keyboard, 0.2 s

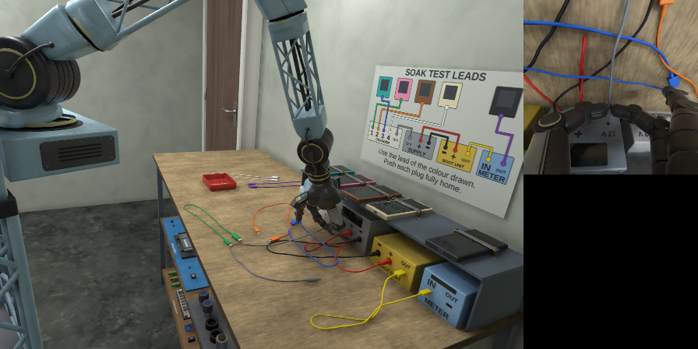R 220 447 880, 25 94 23, -50 -8 86, 3, tips 0 -16 158, 30 95 176, 0 10 161, -30 95 176. Base. Camera 489, 2 32 95, 100 -7 0

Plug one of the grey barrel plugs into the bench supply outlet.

> d2 w1 x3 thumb 0 -5 3 index 0 -1 0 middle 0 7 5 ring 0 -2 0
